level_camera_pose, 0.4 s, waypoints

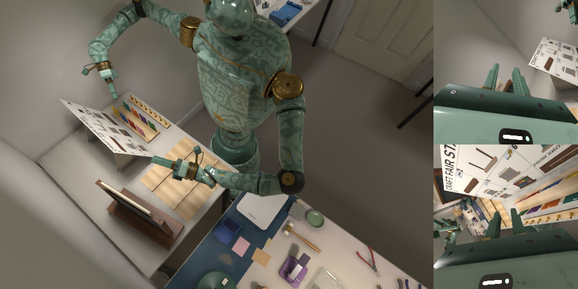R -480 910 791, 23 77 -60, -36 64 68, 22. L -224 821 413, -94 -24 22, -8 83 55, 30. Base. Camera 1156, 0 87 50, 100 0 0
R380727448523577440464564568022 L444705353406476522492583555030 B500500500

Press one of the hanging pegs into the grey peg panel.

R382737434516560421504579561022 L439702342402512518521570568030
